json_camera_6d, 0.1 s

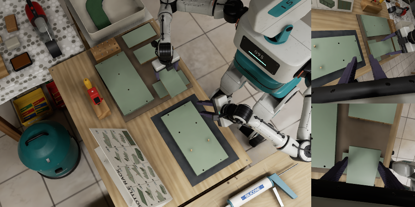R 55 -160 1721, 5 30 95, 87 -49 10, 94. L 208 19 1516, -50 -8 86, -29 -92 -25, 40. Base. Camera 1628, -5 -39 -92
{"right": {"position": [0.055, -0.160, 1.721], "rotation": [-0.495, -0.822, 0.281, 0.867, -0.487, 0.104], "gripper": 0.094}, "left": {"position": [0.208, 0.019, 1.516], "rotation": [-0.816, 0.380, -0.436, -0.294, -0.922, -0.253], "gripper": 0.040}, "base": [0.000, 0.000, 0.000]}

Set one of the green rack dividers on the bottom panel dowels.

{"right": {"position": [0.077, -0.148, 1.704], "rotation": [-0.070, -0.917, 0.392, 0.981, -0.134, -0.140], "gripper": 0.084}, "left": {"position": [0.169, -0.021, 1.539], "rotation": [-0.840, 0.365, -0.401, -0.247, -0.916, -0.315], "gripper": 0.033}, "base": [0.000, 0.000, 0.000]}
